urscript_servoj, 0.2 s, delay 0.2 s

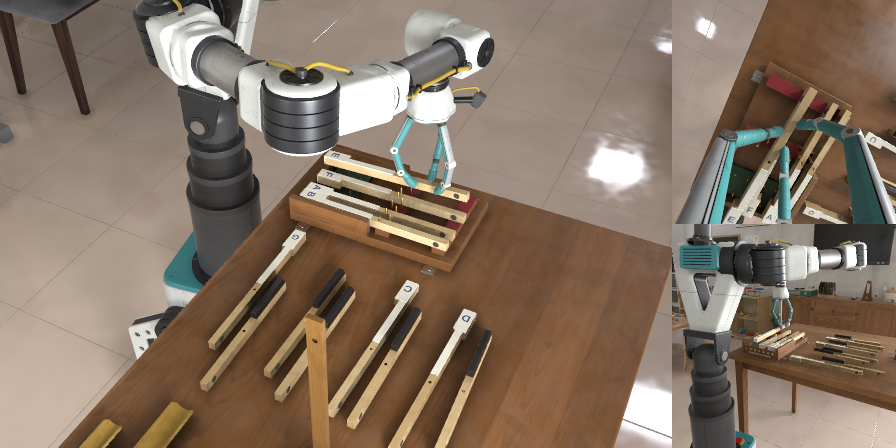R joints 107 40 -102 110 -89 82 -9, 486 -91 832, 4 -2 -100, -21 -98 1, 28, tips 0 -7 199, 23 13 200, -23 14 199. Torso joints 245. Base. Camera 728 -1265 1764, -26 71 -66, 94 33 -2
servoj([1.8660, 0.6912, -1.7776, 1.9128, -1.5447, 1.4361, -0.1530])
rq_move(214)
set_thumb([0.000, -0.007, 0.199])
set_index([0.023, 0.013, 0.200])
set_middle([-0.023, 0.014, 0.199])
set_torso([0.245])
set_base([0.000, 0.000, 0.0000])

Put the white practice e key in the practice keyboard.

servoj([1.8589, 0.6681, -1.7806, 1.8805, -1.5252, 1.4524, -0.1919])
rq_move(236)
set_thumb([0.000, 0.002, 0.196])
set_index([0.022, 0.007, 0.199])
set_middle([-0.023, 0.008, 0.199])
set_base([0.000, 0.000, -0.0001])
